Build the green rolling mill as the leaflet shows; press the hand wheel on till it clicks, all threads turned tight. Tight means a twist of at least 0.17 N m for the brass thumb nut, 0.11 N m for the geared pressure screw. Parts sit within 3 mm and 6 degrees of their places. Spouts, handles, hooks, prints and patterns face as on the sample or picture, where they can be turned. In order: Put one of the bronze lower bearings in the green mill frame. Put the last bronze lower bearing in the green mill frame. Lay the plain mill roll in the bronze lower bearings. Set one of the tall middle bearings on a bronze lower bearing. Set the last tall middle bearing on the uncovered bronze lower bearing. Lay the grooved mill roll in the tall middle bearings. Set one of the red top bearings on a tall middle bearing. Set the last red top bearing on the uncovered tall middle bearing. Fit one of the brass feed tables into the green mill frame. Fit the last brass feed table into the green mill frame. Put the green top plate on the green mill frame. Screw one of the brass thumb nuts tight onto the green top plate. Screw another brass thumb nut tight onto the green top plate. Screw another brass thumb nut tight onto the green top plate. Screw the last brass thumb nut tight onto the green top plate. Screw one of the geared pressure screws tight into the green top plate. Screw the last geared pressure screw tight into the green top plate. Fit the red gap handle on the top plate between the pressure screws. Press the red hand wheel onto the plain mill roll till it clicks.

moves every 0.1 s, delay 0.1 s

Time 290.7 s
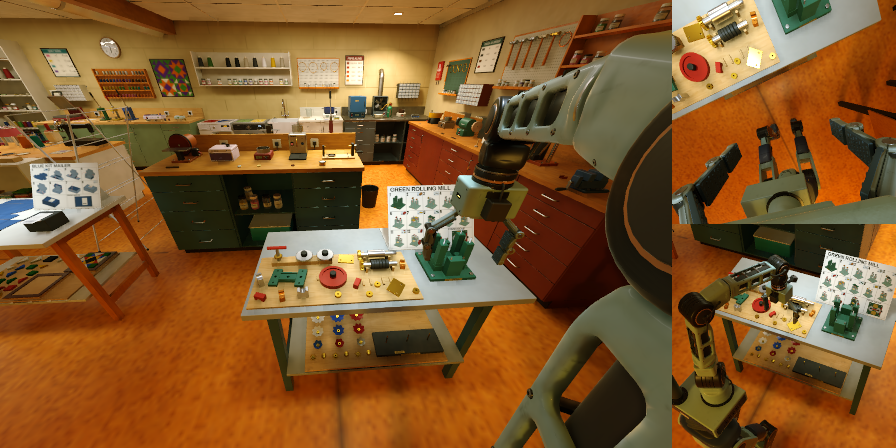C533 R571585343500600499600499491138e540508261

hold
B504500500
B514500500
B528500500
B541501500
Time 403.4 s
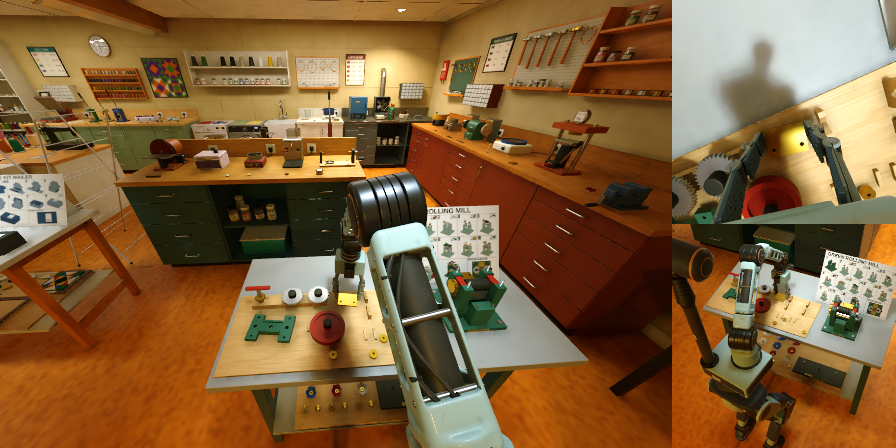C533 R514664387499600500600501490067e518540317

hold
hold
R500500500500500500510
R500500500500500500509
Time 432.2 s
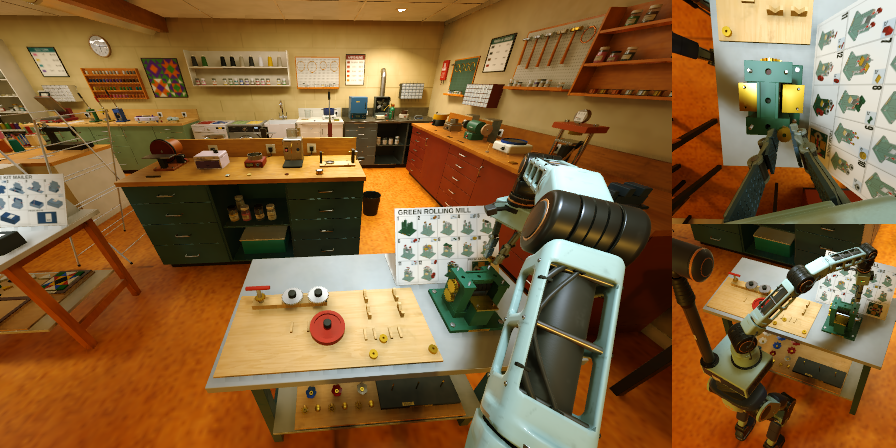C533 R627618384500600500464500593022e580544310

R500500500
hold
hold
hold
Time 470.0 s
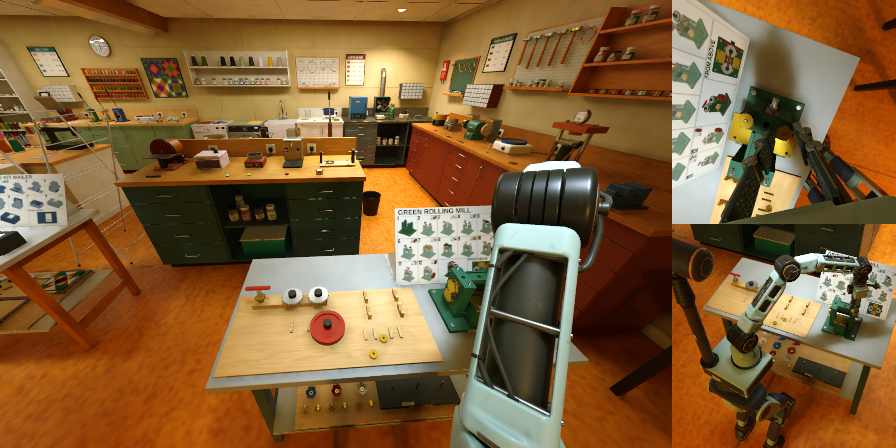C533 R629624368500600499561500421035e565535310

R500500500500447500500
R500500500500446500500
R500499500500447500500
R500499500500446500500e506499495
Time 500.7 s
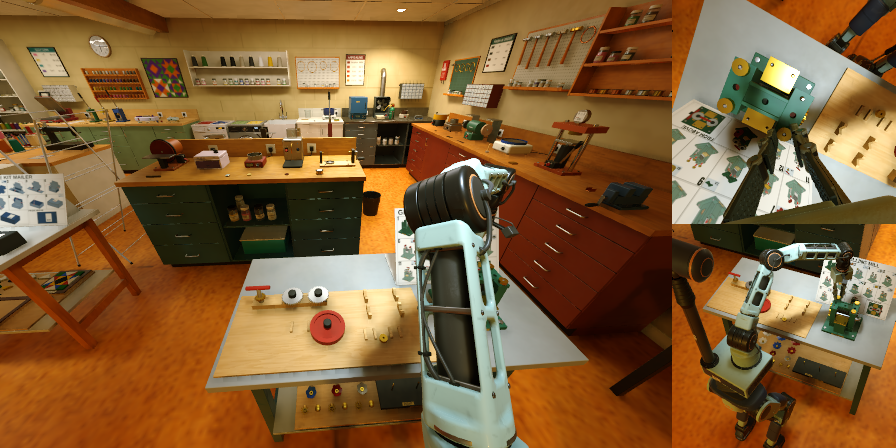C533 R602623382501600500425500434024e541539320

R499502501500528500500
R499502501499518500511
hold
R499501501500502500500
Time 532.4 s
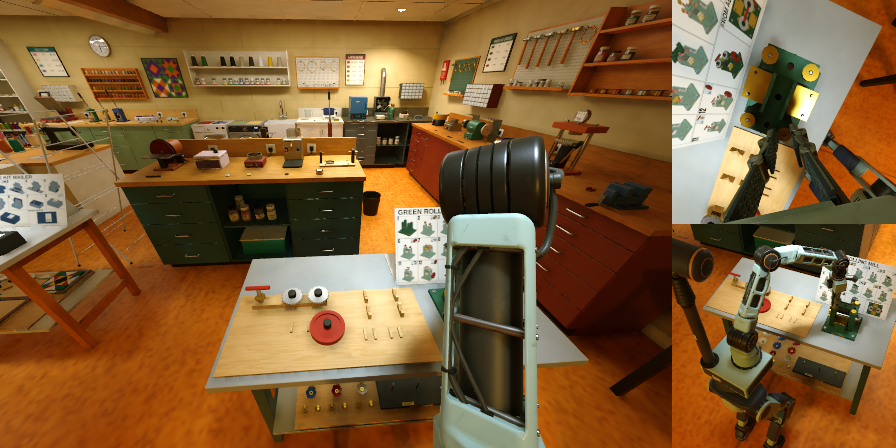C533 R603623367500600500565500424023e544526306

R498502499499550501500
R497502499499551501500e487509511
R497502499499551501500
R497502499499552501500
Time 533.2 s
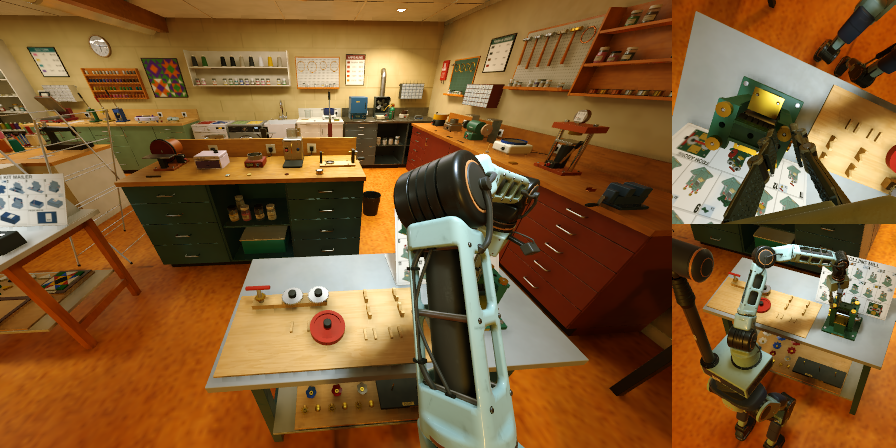C533 R603623366500600500420500439023e535533314

R498502501500527500500
R498502501499519501512
R499502501499509501500
R500501500500502500500
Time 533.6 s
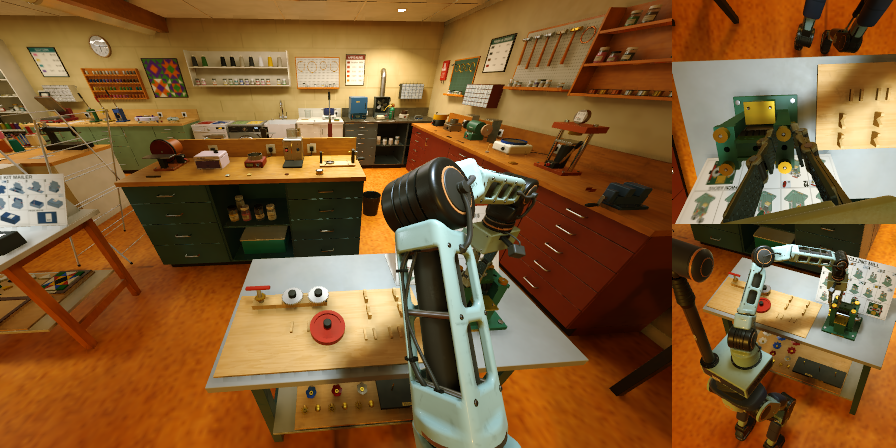C533 R602624367499600499404499472030e532536317

hold
R500499500500498500500
R500500500500487500500
R500500500500473500500
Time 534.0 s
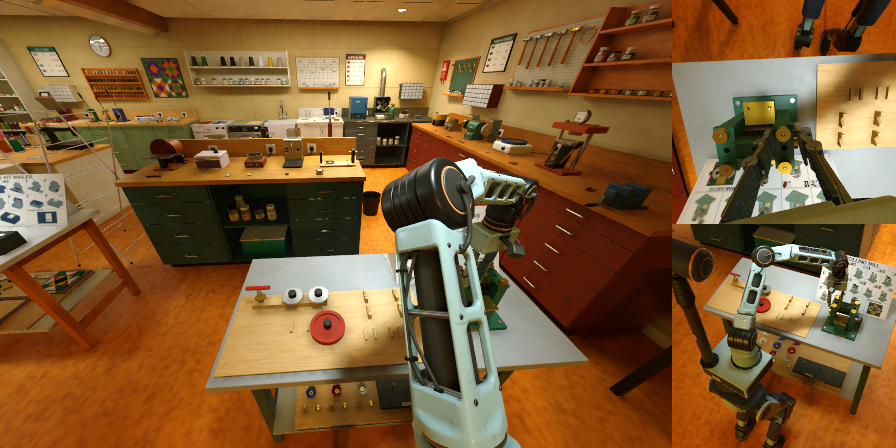C533 R603624366500600499405499470035e532536317

R500500500501459500500
R500500501501450500500e509491491
R500500500500448500500
R499500500500446500500
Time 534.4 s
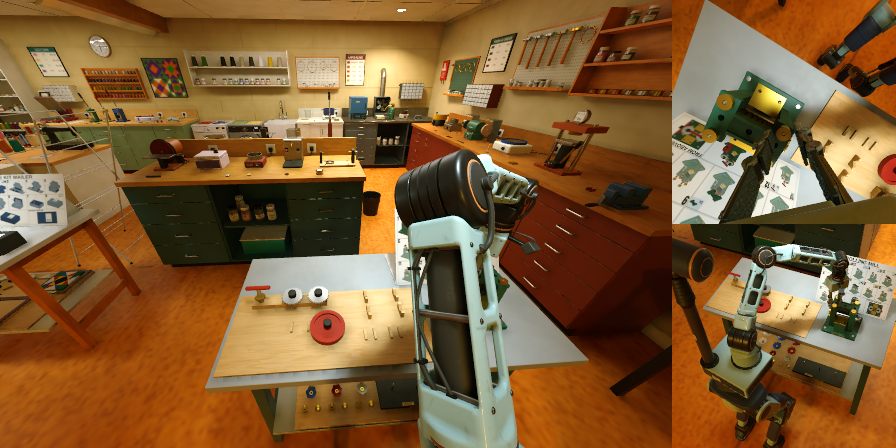C533 R603624367500600500442499419035e535533314

R500500500501447500500
R500500500501447500500
R500500500500446500500
R500499500500447499500e509495493
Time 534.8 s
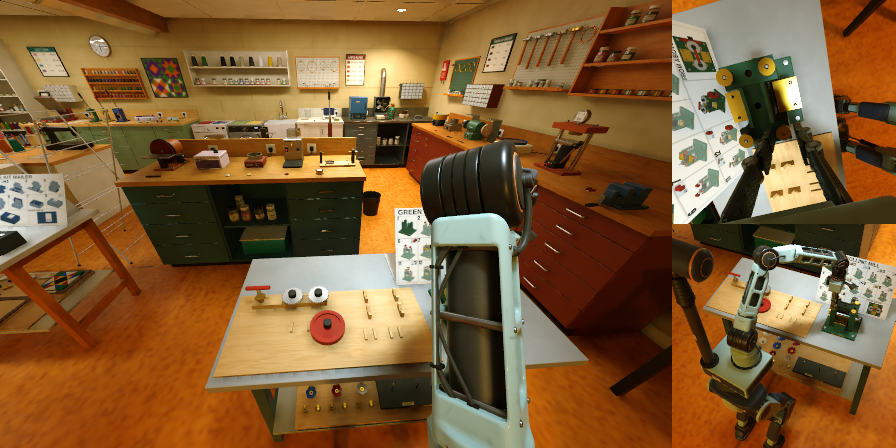C533 R602624367499600500520500402035e541529309

R500499500501447500500
R499500500500447500500
R501500500500447500500
R500500500500447500500
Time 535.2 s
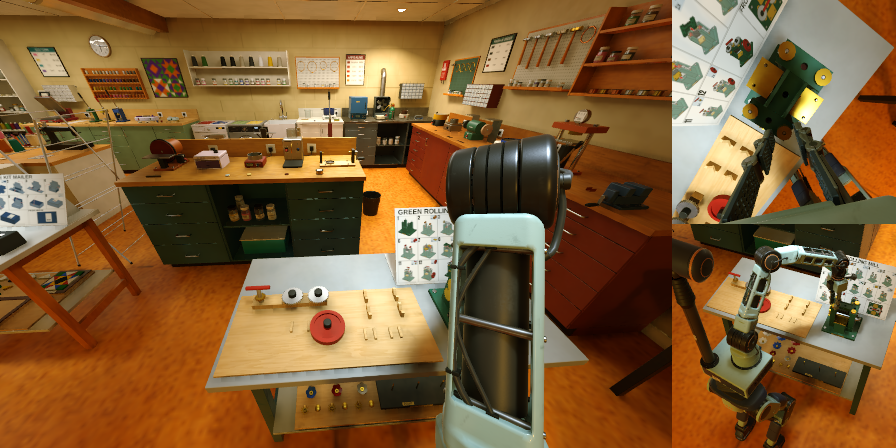C533 R602624367500600499579500439035e545526306

R500500500501447500500
R499500500501447500500
R500500500500447500500e507498495
R500500500500447500500
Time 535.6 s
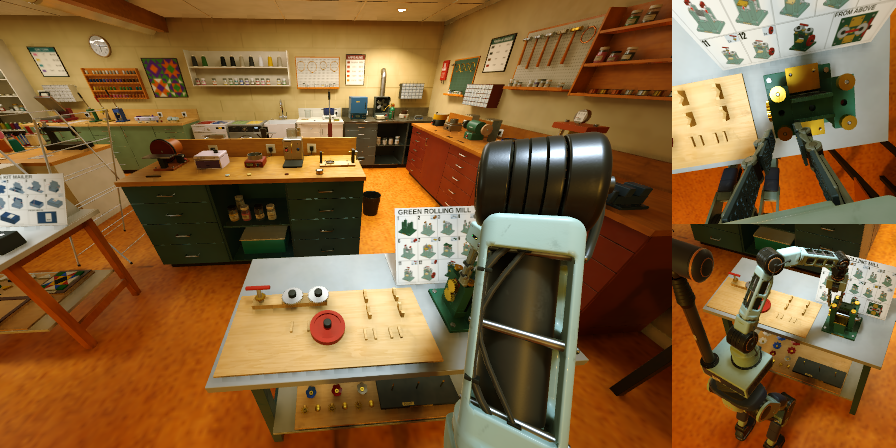C533 R602624367500600500599500515035e551524302

R500500500500446500500
R501499499501447500500
R500500500501447500500
R499500500500448500500
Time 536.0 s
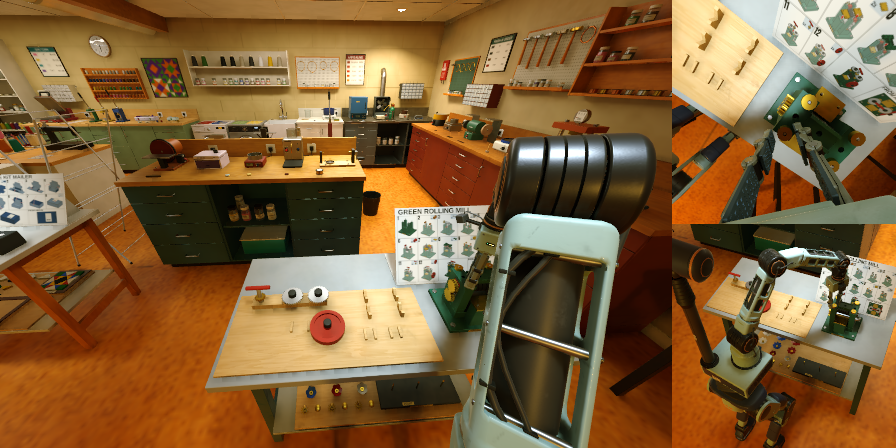C533 R603624366499600500557501582035e555523300

R500500500500454500500
R500500500500461500500
R500500500501471500500
R500500500501481500481
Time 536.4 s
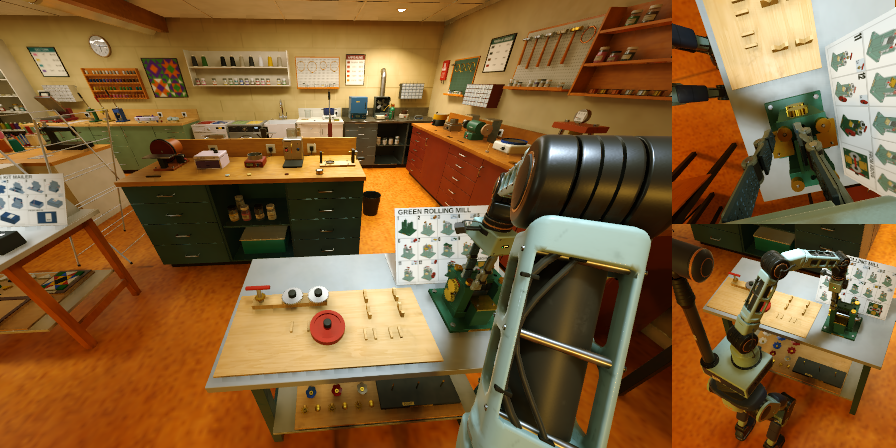C533 R602624367499600499485501599035e558523298

R500500500500490500500
hold
R500500500
hold
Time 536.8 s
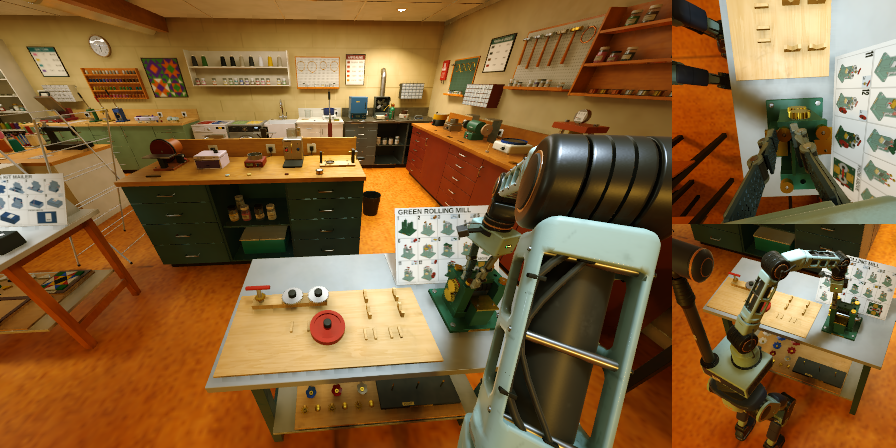C533 R603624366499600499472500596023e559523297

hold
hold
R500500500500500500504
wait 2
R500500500500514500500
R500500500500529500500e492500504
R500500500500540500500
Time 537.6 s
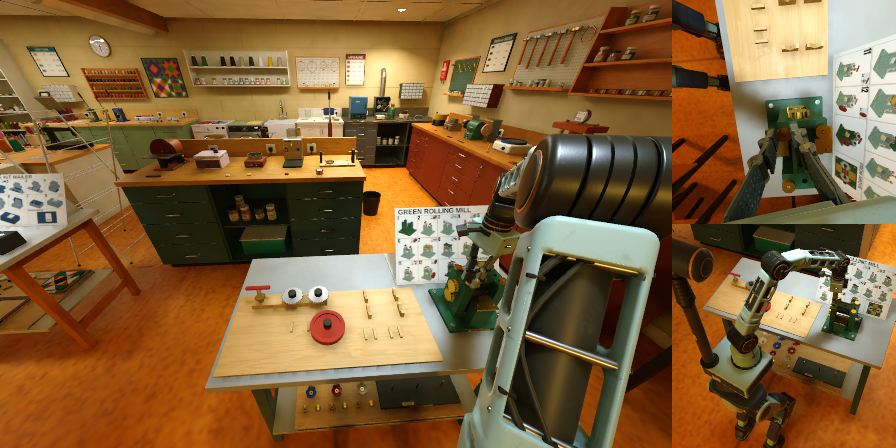C533 R602624367499600500481500598023e559523297

R500500500499548500500
R500500499499552500500
R500500499499553500500
R500500499499553500500
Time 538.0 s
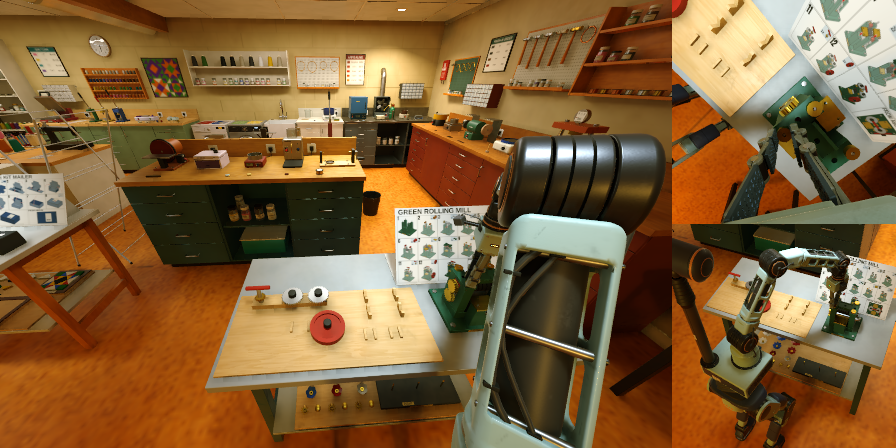C533 R602624367500600500548500587023e555523299

R500500498499553500500
R500500498499553500500e488503508
R499500498499554501500
R499500498499553501500
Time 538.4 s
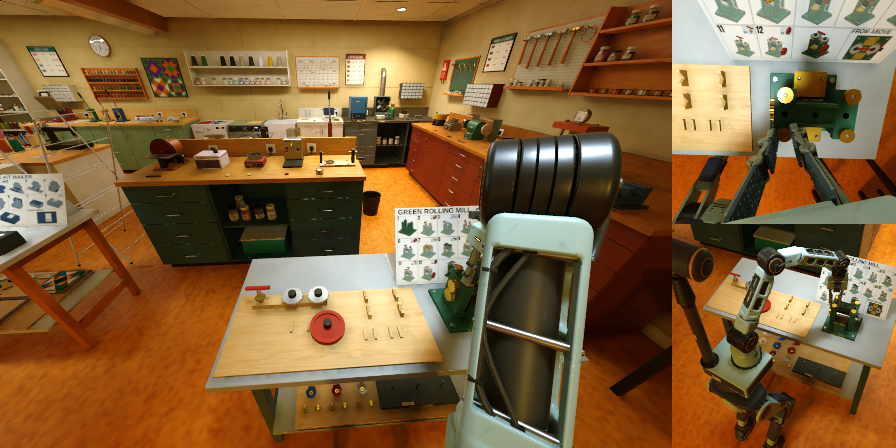C533 R603624367500600500594500535023e551524302

R499500498499554501500
R498500498499553501500
R498500498499553501500e487506509
R498501498499554501500
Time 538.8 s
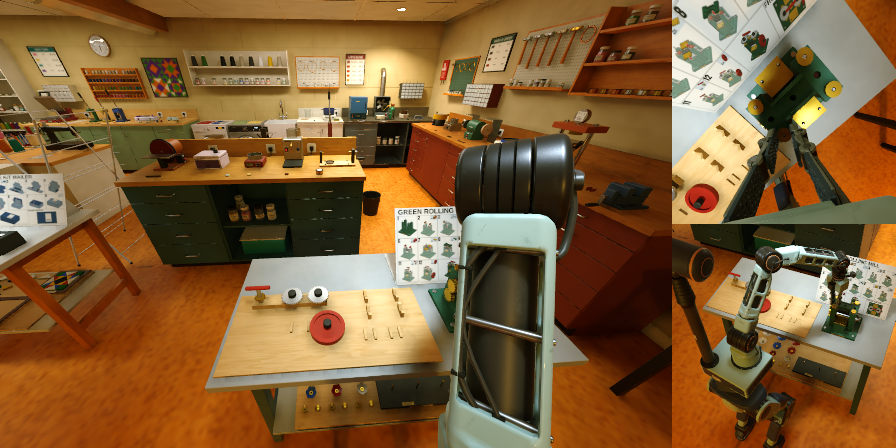C533 R603624367500600500590500457023e546526305

R497501498499554501500
R497501498499553501500
R497501499499552501500
R497501499499552501500
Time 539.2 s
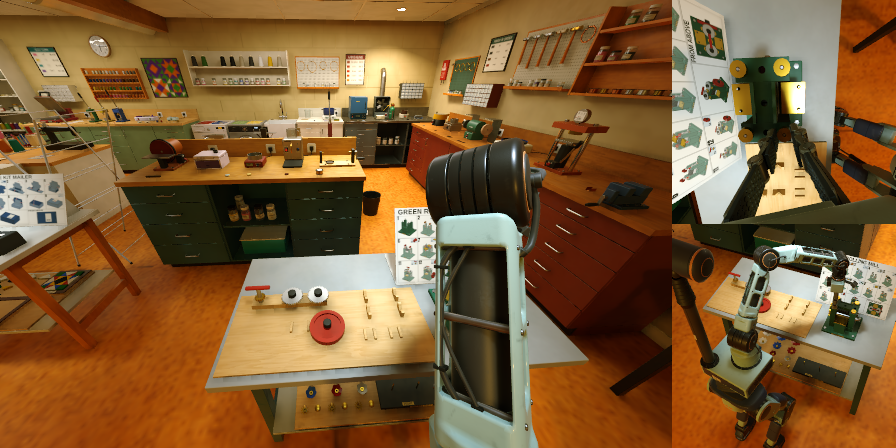C533 R603624367500600500519500402023e541528309

R497501499499553501500e486511512
R497501500499553501500
R497501500499552501500
R497501501499546501500
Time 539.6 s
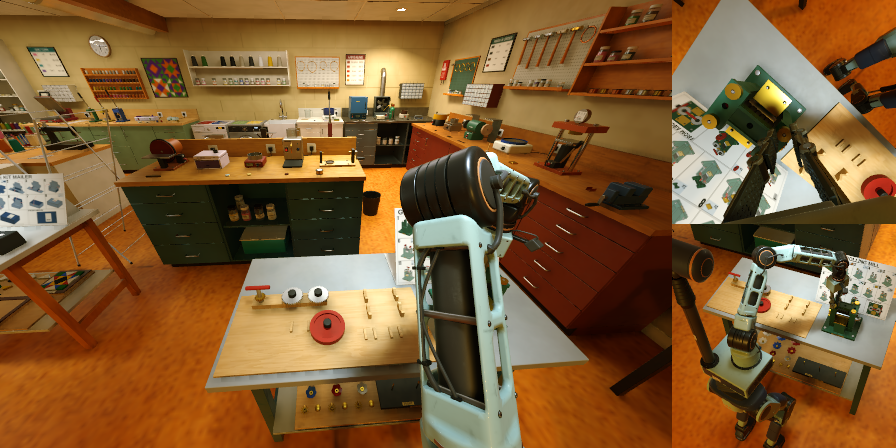C533 R603623366500600500451500413023e536532313

R498501501500538501500
R498501501500529500500
R498501501500519500512
R498501501500510500500
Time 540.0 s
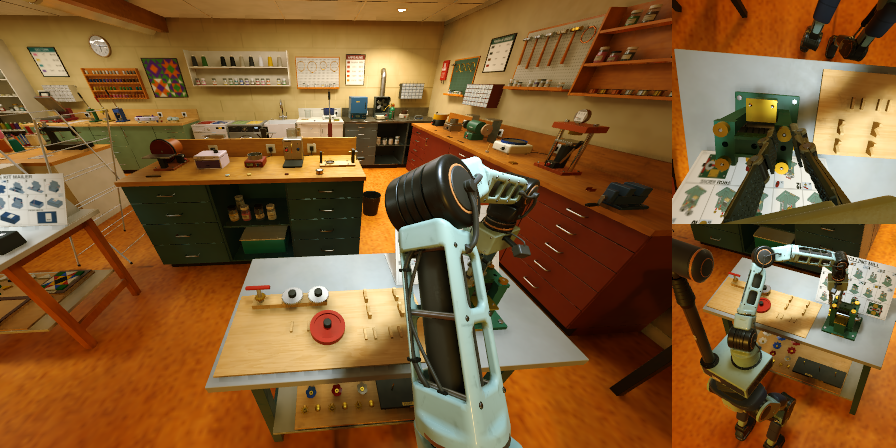C533 R603623366500600500408500461023e533535316

hold
hold
R501500500500497501500
R500500500500486500500e502499500
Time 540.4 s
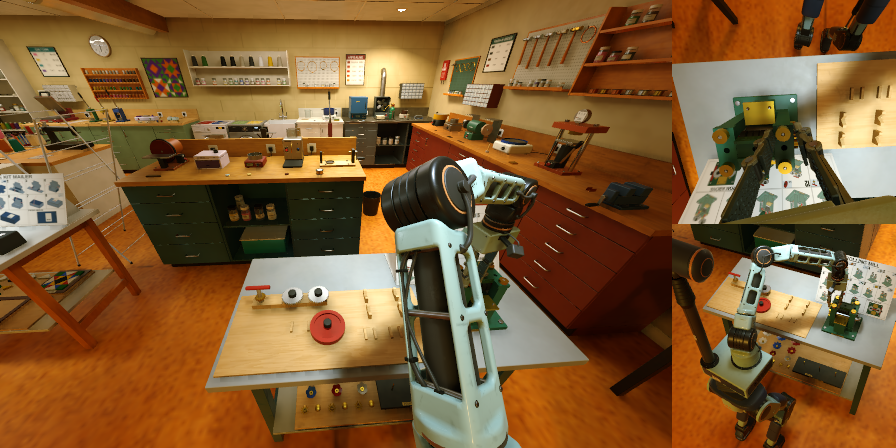C533 R602624367500600500404500473035e532536317

R500500500500473500500
R499500500500460500500
R501500500500451500500
R500500500500447500500
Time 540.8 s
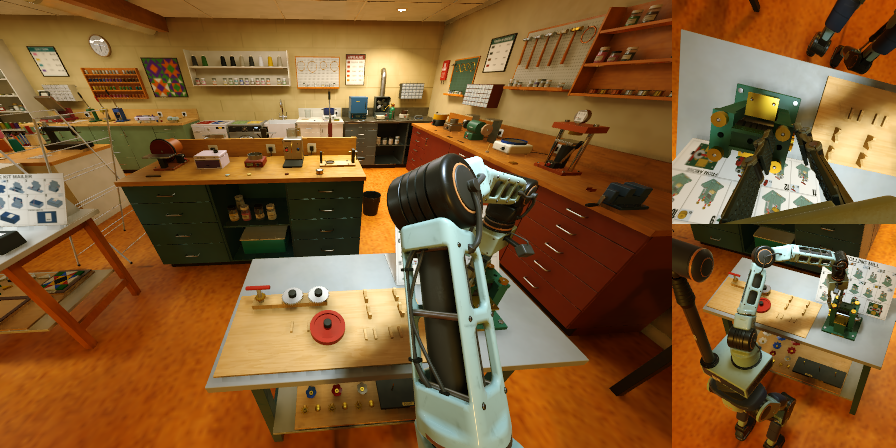C533 R603624366500600499416499446035e534534315

R500499500501445500500
R500499500501447500500e510492491
R500500500500448500500
R499500501500448500500
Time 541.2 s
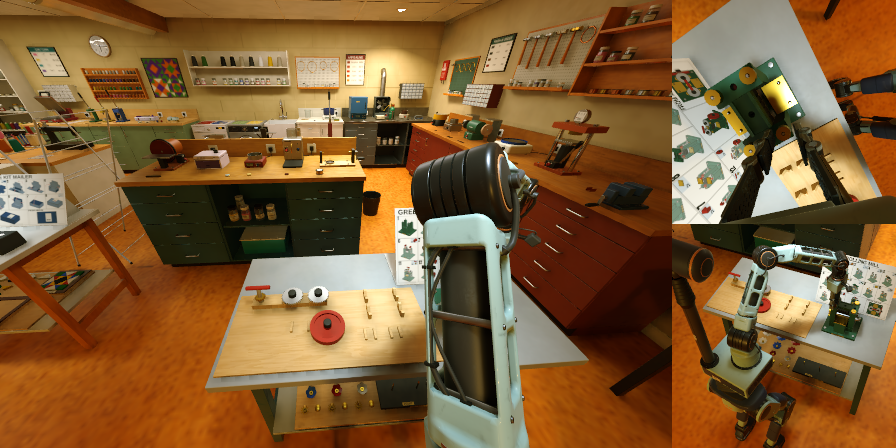C533 R603624366500600500490500400035e539529311

R500500500501447500500
R500499500501446500500
R500500500500447500500
R500500500500447500500
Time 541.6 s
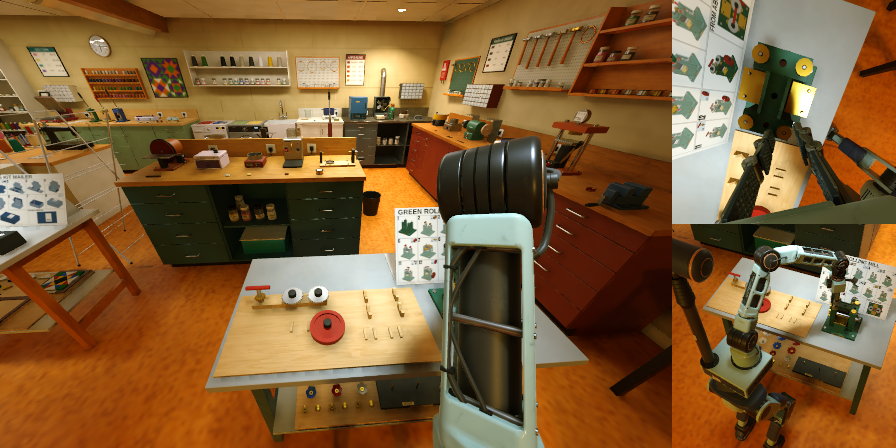C533 R602624367500600500565500424035e545526306

R500500500500446500500e508496494
R500499500501447500500
R500500500501446500500
R500500499500447500500
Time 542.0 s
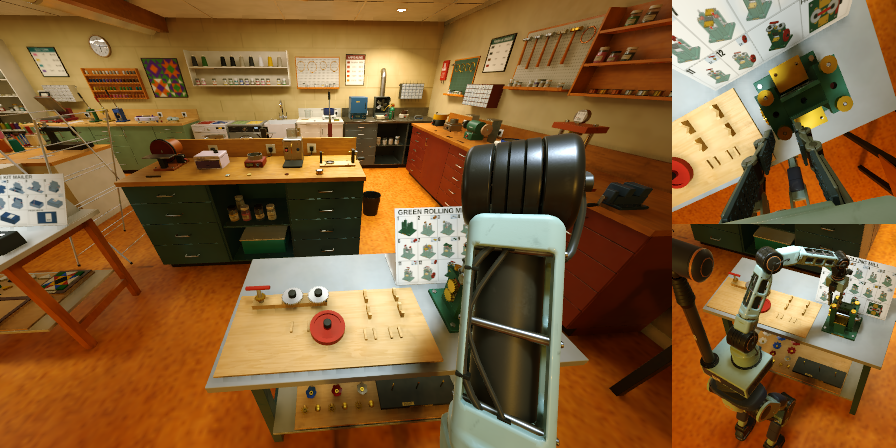C533 R602624367500600499599500485035e549525303

R500500500500448500500
R500500501500446500500
R500500500501446500500
R500500500501447500500
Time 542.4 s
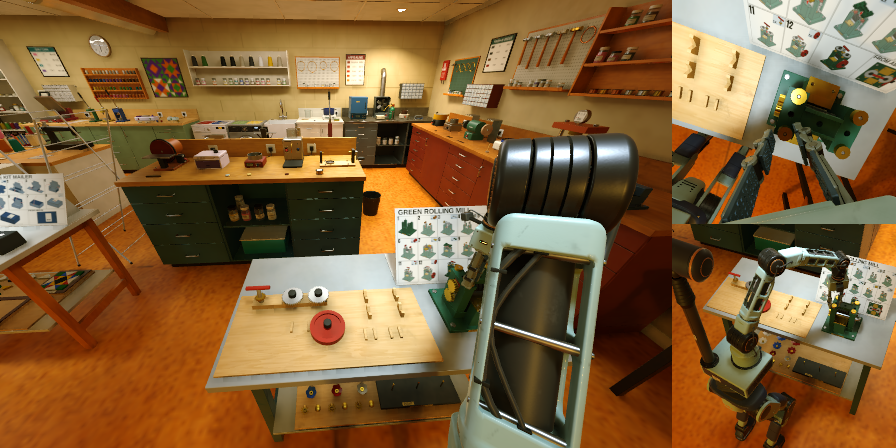C533 R603624367499600499572501569035e554524300

R500500499500449500500e505499496
R500500500500453500500
R499500500500461500500
R500499500501472500500
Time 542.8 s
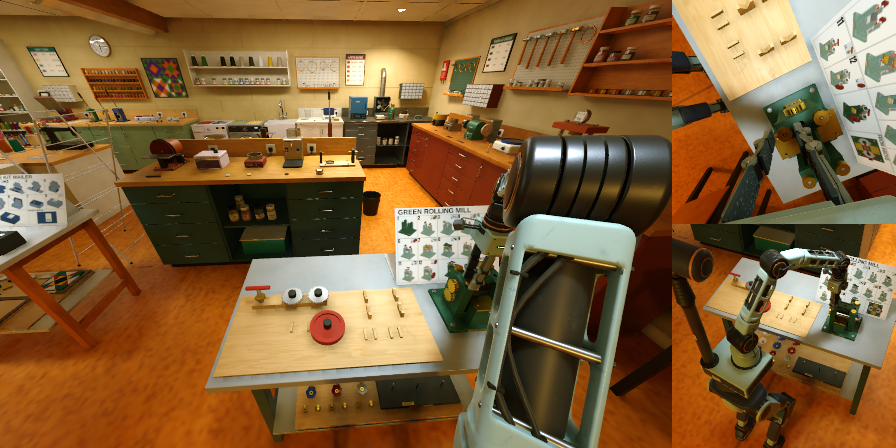C533 R603624366499600499504501600035e557523298

R500499500501481500481
R500500500500490500500
hold
hold
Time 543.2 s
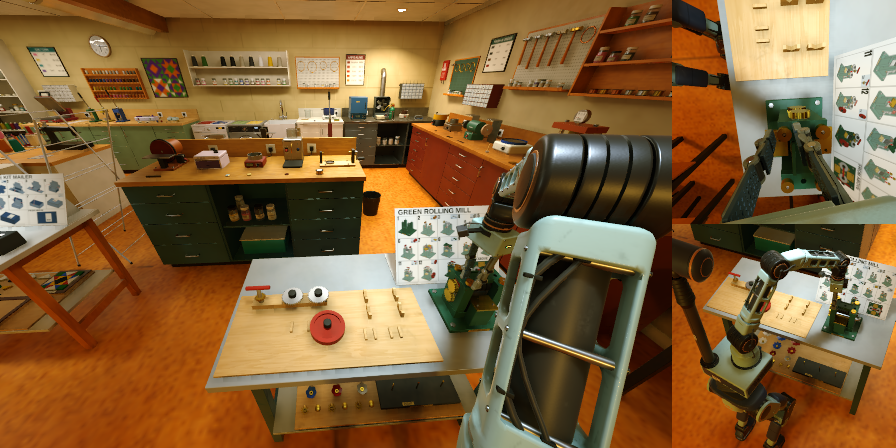C533 R603624366499600500472500596027e559523297

hold
hold
hold
R500500500500513500504
R500500500500528500500
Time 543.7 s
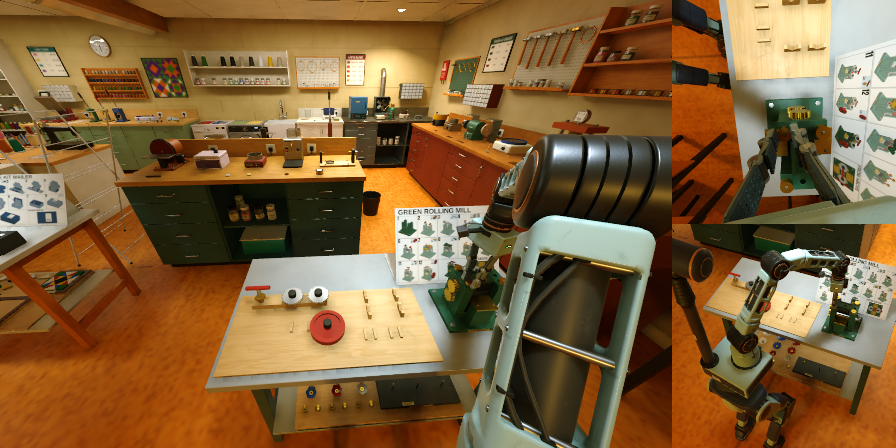C533 R603624366499600499472500596023e559523297

R500500500500541500500
R500500500500550500500
R500501499499553500500
R500501499499552500500
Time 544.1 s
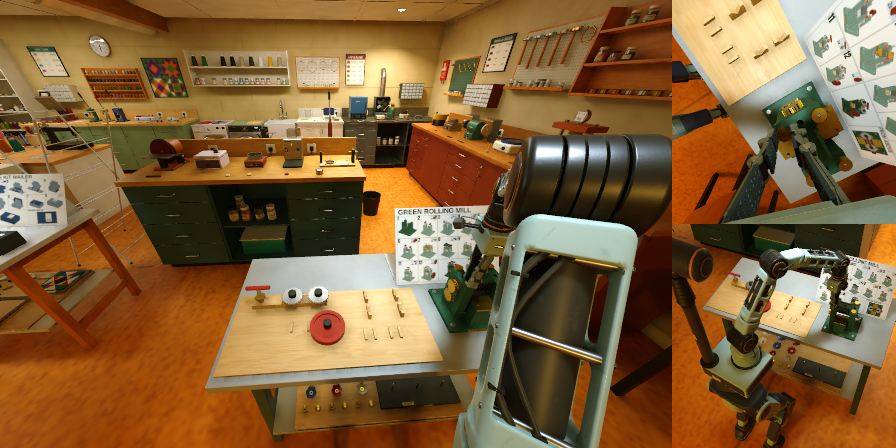C533 R603624367500600500530500595023e556523298

R500501499499553500500
R500501499499553501500e488503508
R500501498499554501500
R499501498499554500500
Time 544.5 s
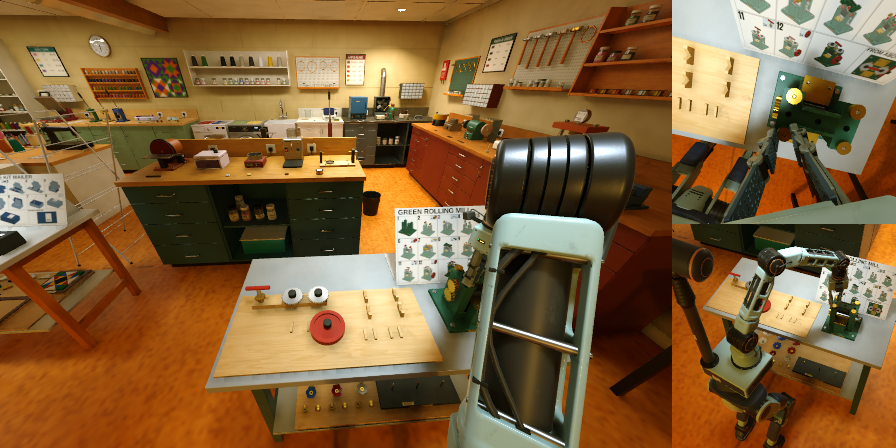C533 R603624367500600500584500554023e552524301

R499501498499554500500
R499501498499554501500
R498501498499552501500
R498501498499553501500e488507510
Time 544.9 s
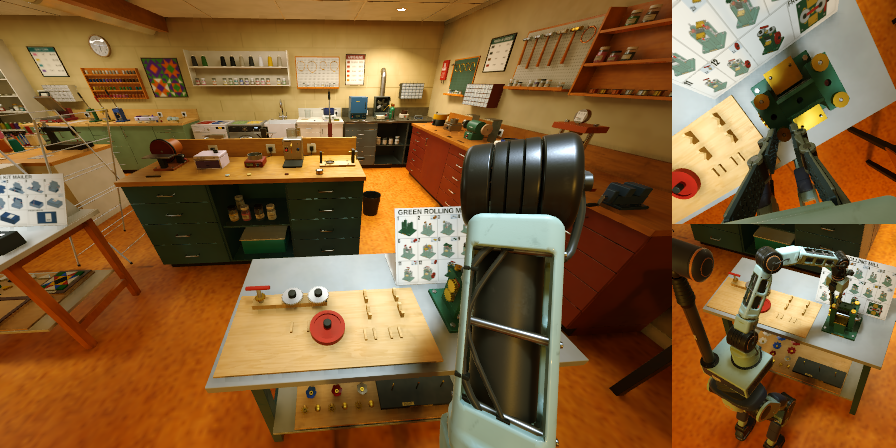C533 R603624367500600500594500466023e548525304

R498501498499554501500
R498501498499554501500
R497501498499554501500
R497501499499553501500
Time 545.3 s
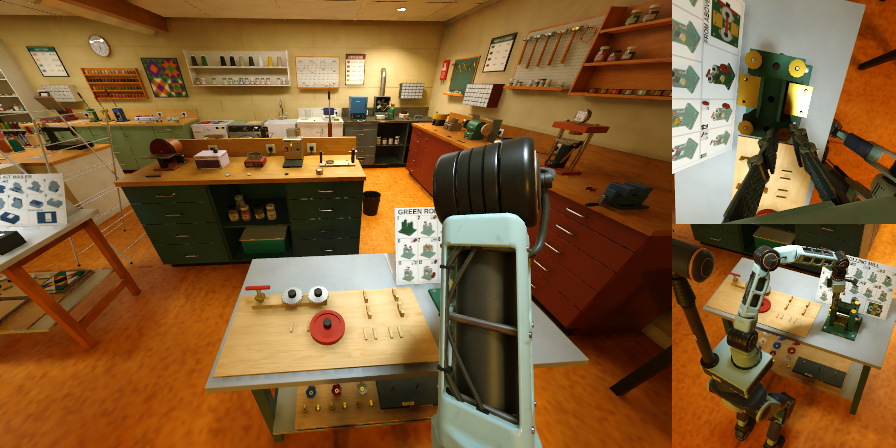C533 R603624367500600500549500413023e542527308

R497501499499553501500e487509512
R497501499499553501500
R497501500499554501500
R497501500499553501500
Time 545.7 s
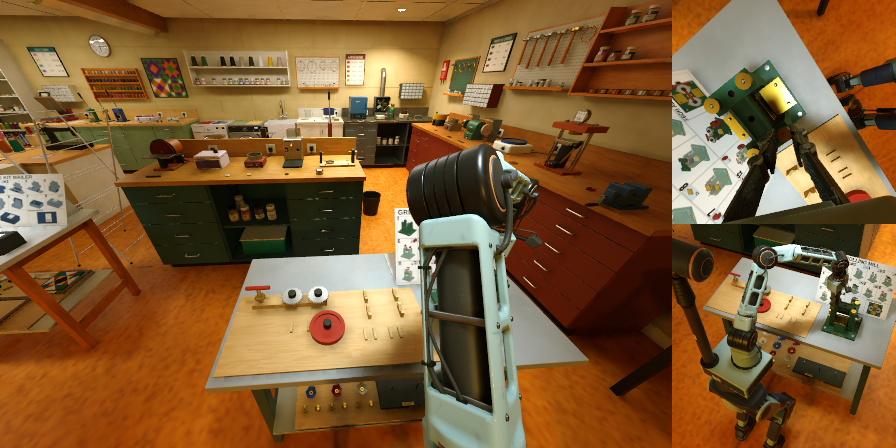C533 R603624366500600500471500404023e537531312

R498501500500546501500
R498501501500539501500e490511510
R498501501499529500500
R498501501499519500512
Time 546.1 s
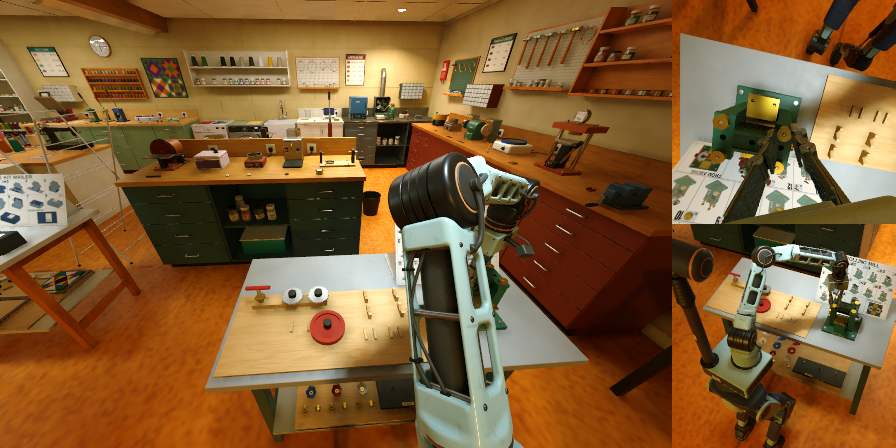C533 R603624366500600500414500449023e533535316

R498501501500510500500
hold
hold
hold
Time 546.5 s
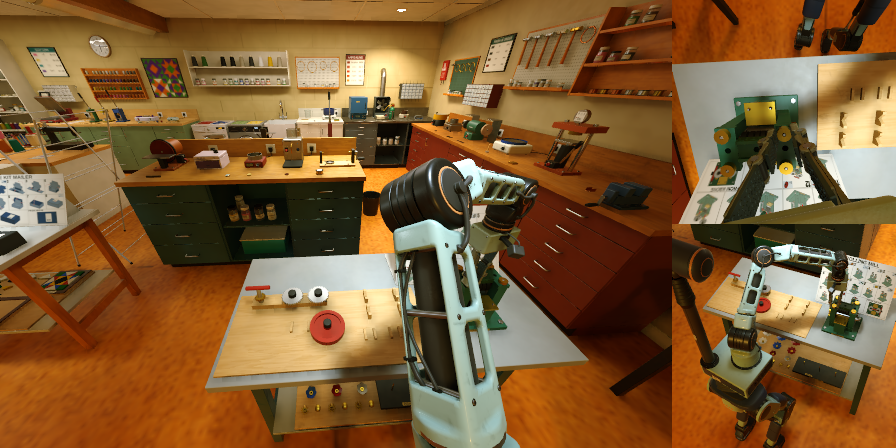C533 R603624366500600499404500473023e532536317

hold
hold
hold
R501500500500497500500
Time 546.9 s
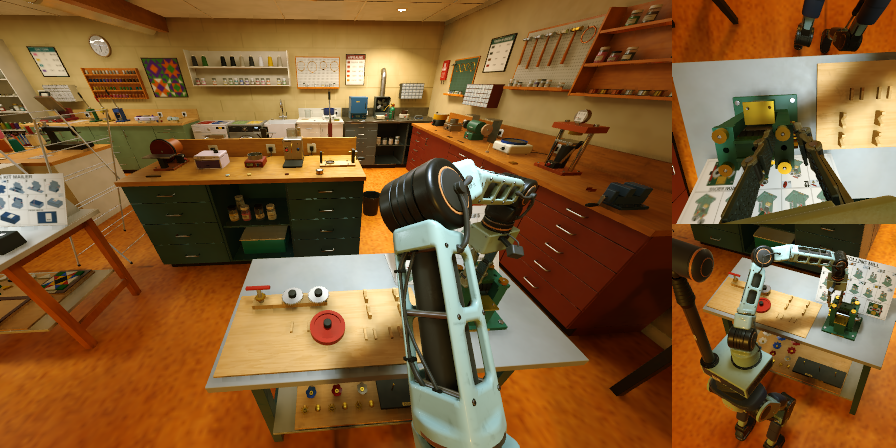C533 R602624367500600499404500472035e532536317

R501500500500486500500
R500500500500473500500
R500500500500460500500
R500500500500451500500
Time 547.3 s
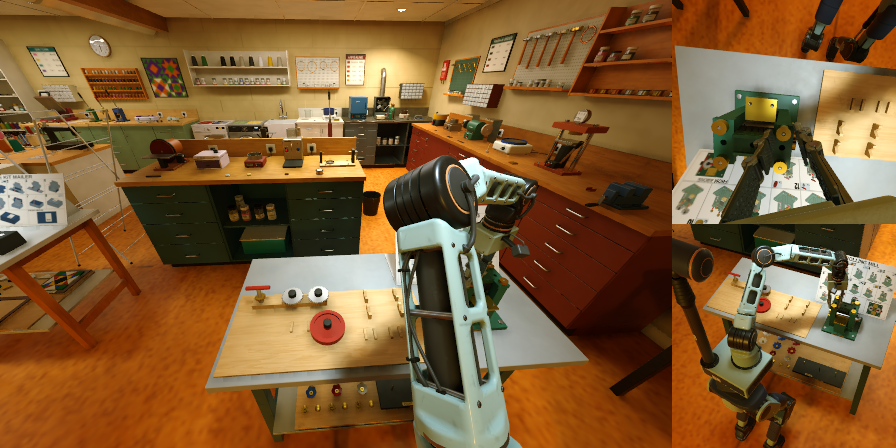C533 R603624367500600499409500459035e533535316

R500500500500448500500
R499500500501446500500
R500500500501447500500e510492491
R500499500500446500500
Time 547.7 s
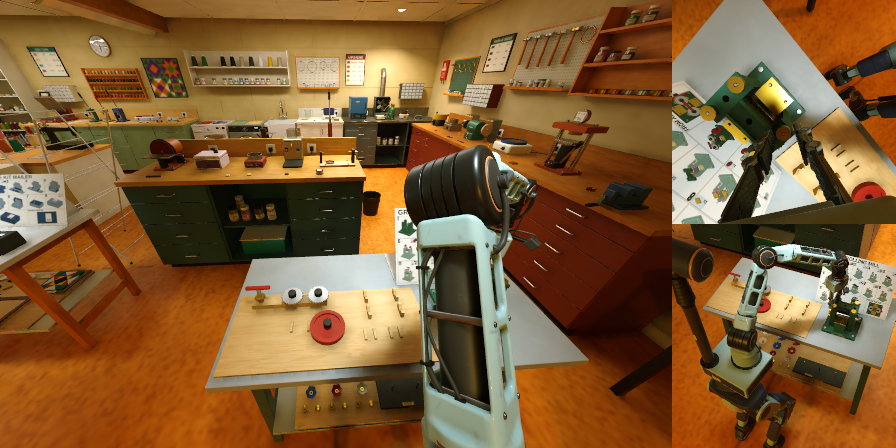C533 R603624367500600499460499408035e538530311

R500500500500446500500
R500500500500446500500
R500499500500447500500
R500499500500447500500
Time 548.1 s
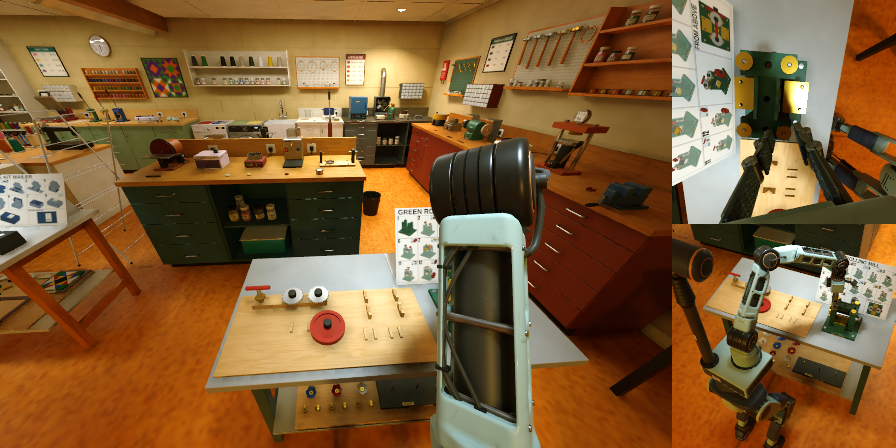C533 R603624367500600499549500413035e543527307

R500500500500447500500
R500500500500447500500e509497494
R500500500501447500500
R499500500501447500500
